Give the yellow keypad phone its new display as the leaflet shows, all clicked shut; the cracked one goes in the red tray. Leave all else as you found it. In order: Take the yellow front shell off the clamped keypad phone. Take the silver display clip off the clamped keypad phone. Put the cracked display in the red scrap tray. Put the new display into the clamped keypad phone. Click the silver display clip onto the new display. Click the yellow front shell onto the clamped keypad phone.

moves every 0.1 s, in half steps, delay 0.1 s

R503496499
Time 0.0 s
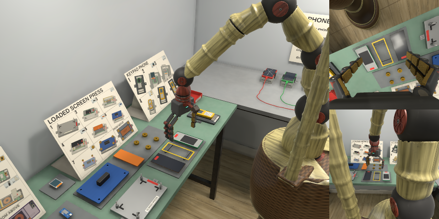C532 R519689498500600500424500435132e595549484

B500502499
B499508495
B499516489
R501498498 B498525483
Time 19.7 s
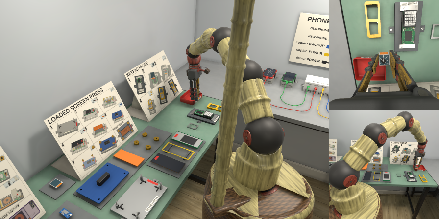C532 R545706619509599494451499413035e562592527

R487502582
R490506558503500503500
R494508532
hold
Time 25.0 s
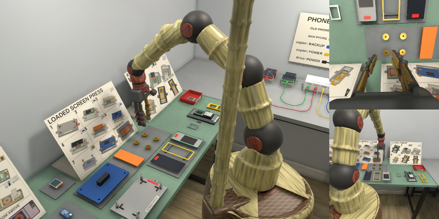C532 R473697535511599495451501413049e530566483

R435498405
R433498404
R433498404
R433498404498500499500
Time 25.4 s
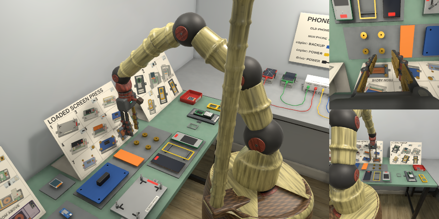C532 R459698516511599495451501413049e524566474

R433500404
R433500404
R433498404
R434498402
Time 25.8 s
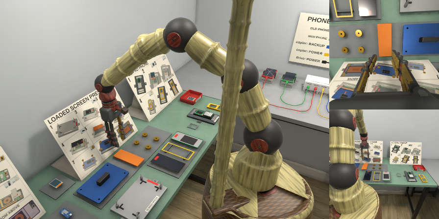C532 R445698496512599495451501413049e516567465

R434498402
R433498404497500501500
R433498404
R433498406498500499500
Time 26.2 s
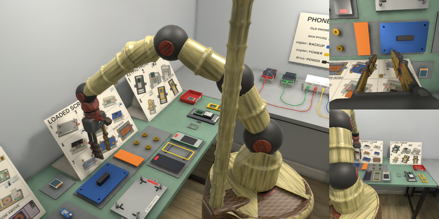C532 R431699477512599494451501413049e509571456

R431498403
R433500404
R433498404
R437498407
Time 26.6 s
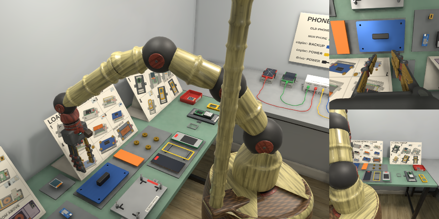C532 R417699457513599494451501413049e500577447

R445498420497502501500
R459498437
R474498461
R486496477
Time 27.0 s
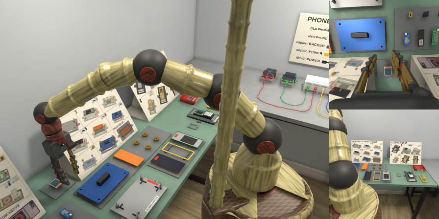C532 R406699442513599493450500413049e493584440

hold
hold
hold
R503496499
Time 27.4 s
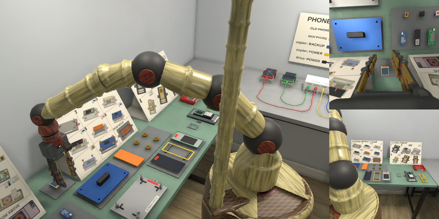C532 R405699440512599493450500413049e492585439

R503496499
R504496501
hold
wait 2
R482506509
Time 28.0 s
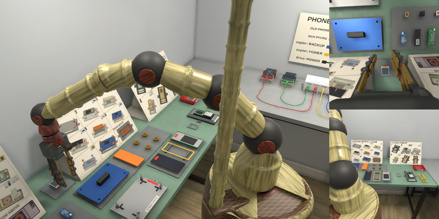C532 R405699440512599493450500413049e492585439

R459520523
R434538538500502500500
R424544543
R439542535
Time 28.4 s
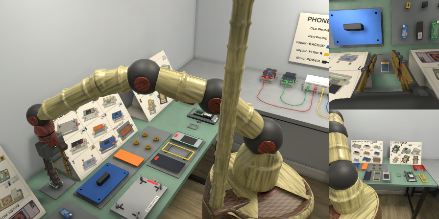C532 R397703445513599492450500413049e487594441

R466532523
R489518507
R500506500
R503502497
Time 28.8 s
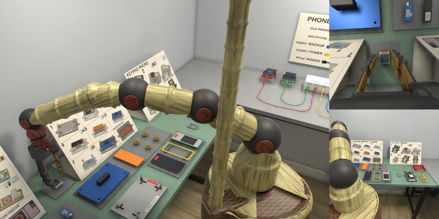C532 R388711450513599492450500414049e480609444

R503502499
hold
hold
hold
